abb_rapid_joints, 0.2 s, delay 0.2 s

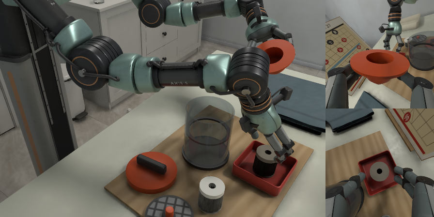R joints 41 3 60 22 -84 41, 691 -193 907, 30 32 -90, 74 -67 1, 64, tips 0 -41 145, 12 40 147, -12 40 146. L joints 34 -4 72 57 -74 -4, 675 7 1025, 37 -85 -38, -87 -18 -45, 55, tips 0 36 145, 12 -36 146, -12 -36 146. Torso joints 757. Base. Camera 626 -768 1372, -26 78 -57, 95 31 0
T_ROB_R: MoveAbsJ [41.3,3.4,60.4,21.8,-84.2,41.1], vmax, fine, tool0;
T_ROB_R: g_MoveTo 64.0;
T_ROB_R: Set_thumb [0.0,-41.2,145.2];
T_ROB_R: Set_index [11.5,40.0,146.5];
T_ROB_R: Set_middle [-11.5,39.9,146.5];
T_ROB_L: MoveAbsJ [33.8,-4.1,72.1,57.3,-74.1,-4.0], vmax, fine, tool0;
T_ROB_L: g_MoveTo 54.7;
T_ROB_L: Set_thumb [0.0,35.7,145.0];
T_ROB_L: Set_index [11.5,-35.8,146.4];
T_ROB_L: Set_middle [-11.5,-36.4,146.1];
Set_torso [756.5];
Set_base [0.0,0.0,0.0];

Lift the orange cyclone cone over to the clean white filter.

T_ROB_R: MoveAbsJ [44.6,6.4,59.1,21.4,-93.0,24.9], vmax, fine, tool0;
T_ROB_R: g_MoveTo 65.8;
T_ROB_R: Set_index [11.5,41.0,146.5];
T_ROB_R: Set_middle [-11.5,40.9,146.5];
T_ROB_L: MoveAbsJ [33.8,-4.1,72.2,57.3,-74.2,-4.0], vmax, fine, tool0;
T_ROB_L: g_MoveTo 39.7;
T_ROB_L: Set_thumb [0.0,3.3,134.2];
T_ROB_L: Set_index [11.5,-8.1,139.4];
T_ROB_L: Set_middle [-11.5,-8.6,139.1];
Set_base [-0.1,-0.2,0.0];
